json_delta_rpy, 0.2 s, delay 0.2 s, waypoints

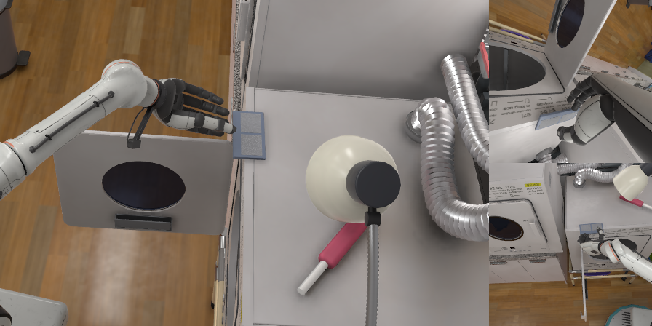R 475 495 1186, 94 17 -30, -34 59 -73, 60, tips 21 21 177, 30 111 178, 6 95 178, -18 95 173, -39 98 155. Camera 637 -673 2492, -5 64 -77, 98 19 9

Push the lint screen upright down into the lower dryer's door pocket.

{"arm": {"position": {"x": 0.7, "y": -1.5, "z": -12.5}, "rotation": {"roll": -15.5, "pitch": -8.0, "yaw": 6.0}, "grip": 0.27, "thumb": {"thumb_x": 0.1, "thumb_y": 16.5, "thumb_z": -2.0}, "index": {"index_x": 0.0, "index_y": -10.4, "index_z": -1.0}, "middle": {"middle_x": 0.0, "middle_y": -2.0, "middle_z": -1.0}, "ring": {"ring_x": 0.0, "ring_y": -0.4, "ring_z": -0.1}, "little": {"little_x": 0.1, "little_y": -0.3, "little_z": 0.0}}}
